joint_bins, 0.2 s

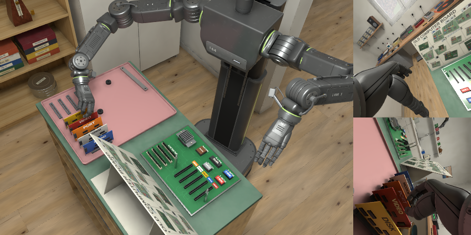R joints 75 59 -88 70 137 -42 -105, 631 -327 98, 52 5 -86, 18 97 17, 13, tips 12 27 104, 20 52 105, 5 53 105, -8 33 56, -18 32 50. L joints 144 74 -123 107 90 -72 32, 502 363 340, 0 0 -100, -100 0 0, 81, tips 13 10 103, 18 -89 104, 3 -90 105, -11 -90 102, -24 -88 86. Torso joints 757. Base. Camera 1150 473 1202, -52 -35 -78, -61 79 4

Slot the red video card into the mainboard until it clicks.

127 128 129 127 129 128 127 41 128 128 128 128 128 128 128 128 128 128 128 128 128 128 128 128 128 128 128 128 128 128 255 128 128 128 128 128 128 128 128 128 128 128 128 128 128 128 128 128 128 128
